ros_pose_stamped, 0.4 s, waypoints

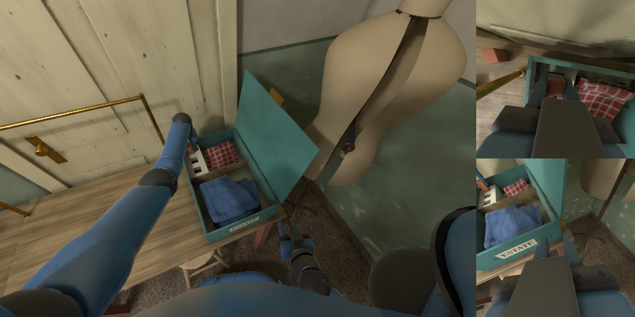R 304 -198 155, 86 0 -51, 0 -100 0, 30. L 752 179 109, 25 8 -96, 30 -95 0, 35. Base. Head -6 53. Camera 104 -7 829, 60 -6 -79, -10 -100 0
right_pose: {position: {x: 0.3037, y: -0.1982, z: 0.1552}, orientation: {x: 0.869, y: 0.002, z: 0.495, w: 0.001}}
right_gripper: {position: 0.0295}
left_pose: {position: {x: 0.7523, y: 0.1787, z: 0.1092}, orientation: {x: -0.979, y: -0.151, z: -0.132, w: 0.022}}
left_gripper: {position: 0.0351}
base: {forward: 0.0000, left: 0.0000, turn_left: 0.000}
head: {pan: -0.099, tilt: 0.918}

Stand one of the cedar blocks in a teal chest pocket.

right_pose: {position: {x: 0.3039, y: -0.1981, z: 0.1549}, orientation: {x: 0.869, y: 0.002, z: 0.495, w: 0.001}}
right_gripper: {position: 0.0286}
left_pose: {position: {x: 0.7523, y: 0.1787, z: 0.1012}, orientation: {x: -0.979, y: -0.146, z: -0.139, w: 0.020}}
left_gripper: {position: 0.0251}
base: {forward: -0.0002, left: 0.0008, turn_left: 0.000}
